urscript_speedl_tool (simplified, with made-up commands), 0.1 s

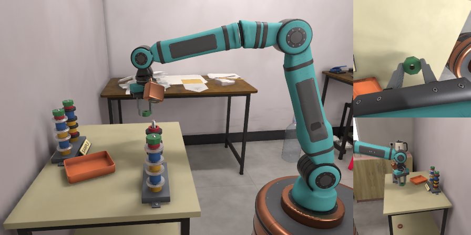R -130 367 1044, 0 100 0, 88 0 48, 38. Camera 489, 0 35 94, 100 1 0

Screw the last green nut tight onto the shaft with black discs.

speedl(in_tool([-0.166, -0.076, -0.113, -0.02, 0.05, -0.62]), a=5)
rq_move(191)
